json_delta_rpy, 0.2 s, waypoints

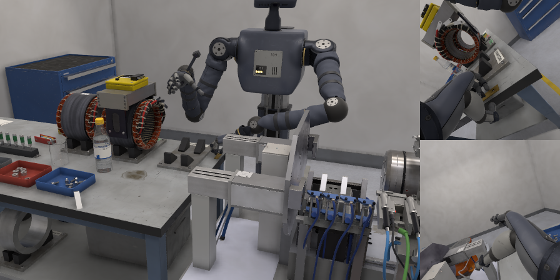R 528 -200 333, 59 73 -33, 80 -48 37, 96, tips 15 -12 123, 21 106 124, 4 106 125, -13 107 122, -28 104 102. L 354 -137 -2, 11 -26 -96, -3 97 -26, 19, tips 17 -23 107, 17 -70 108, 6 -44 75, -10 -40 66, -21 -39 60. Camera 1824 358 668, -88 -32 -36, -34 94 0

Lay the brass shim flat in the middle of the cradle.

{"right": {"position": {"x": 0.0, "y": -0.1, "z": -0.1}}, "left": {"position": {"x": 0.0, "y": -3.9, "z": 4.9}, "rotation": {"roll": 5.0, "pitch": 2.5, "yaw": -0.8}, "thumb": {"thumb_x": 0.0, "thumb_y": -0.7, "thumb_z": -1.0}, "index": {"index_x": -0.1, "index_y": 0.6, "index_z": -1.0}, "middle": {"middle_x": 0.0, "middle_y": 0.0, "middle_z": -1.5}, "ring": {"ring_x": 0.0, "ring_y": 0.0, "ring_z": -1.0}, "little": {"little_x": 0.1, "little_y": 0.0, "little_z": -0.9}}}
